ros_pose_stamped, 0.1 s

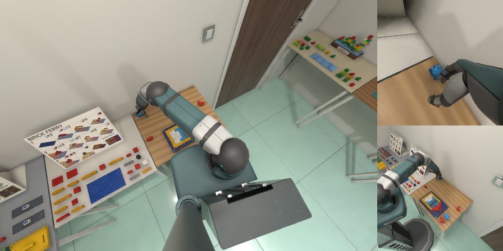R 598 345 60, -18 -11 -98, 84 51 -21, 48, tips 15 15 124, 21 78 125, 4 78 125. Base. Camera -1 157 994, 40 -11 -91, -27 -96 0
pose: {position: {x: 0.5980, y: 0.3452, z: 0.0600}, orientation: {x: -0.488, y: -0.866, z: 0.092, w: 0.052}}
gripper: {position: 0.0478}
thumb: {thumb_x: 0.0152, thumb_y: 0.0155, thumb_z: 0.1245}
index: {index_x: 0.0212, index_y: 0.0784, index_z: 0.1252}
middle: {middle_x: 0.0041, middle_y: 0.0782, middle_z: 0.1251}
base: {forward: 0.0000, left: 0.0000, turn_left: 0.000}

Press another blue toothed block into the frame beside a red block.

pose: {position: {x: 0.6149, y: 0.3642, z: 0.0609}, orientation: {x: -0.482, y: -0.870, z: 0.092, w: 0.051}}
gripper: {position: 0.0477}
thumb: {thumb_x: 0.0155, thumb_y: 0.0158, thumb_z: 0.1245}
index: {index_x: 0.0212, index_y: 0.0787, index_z: 0.1252}
middle: {middle_x: 0.0041, middle_y: 0.0786, middle_z: 0.1251}
base: {forward: -0.0001, left: 0.0000, turn_left: 0.000}
